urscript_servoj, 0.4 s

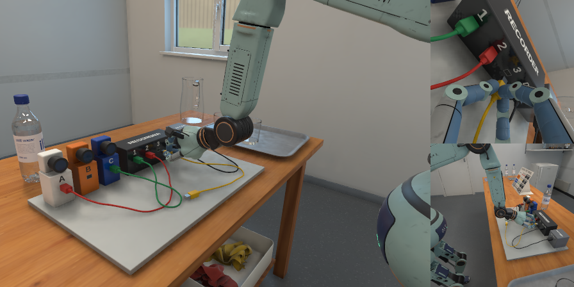R joints 3 58 108 1 -54 61, 640 -34 71, 88 -5 -47, 18 -88 44, 5, tips 0 -14 145, 2 1 140, -12 8 146. Torso joints 291. Base. Camera 95 548 389, 52 -78 -34, -82 -56 5
servoj([0.0447, 1.0057, 1.8787, 0.0151, -0.9458, 1.0584])
rq_move(247)
set_thumb([0.000, -0.014, 0.145])
set_index([0.002, 0.001, 0.140])
set_middle([-0.012, 0.008, 0.146])
set_torso([0.291])
set_base([0.000, 0.000, 0.0000])

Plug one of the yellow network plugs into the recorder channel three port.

servoj([0.0494, 1.0269, 1.8417, -0.0085, -0.9617, 1.0613])
rq_move(250)
set_thumb([-0.001, 0.008, 0.133])
set_index([0.000, 0.003, 0.140])
set_middle([0.008, -0.017, 0.125])
set_base([0.000, 0.000, -0.0001])
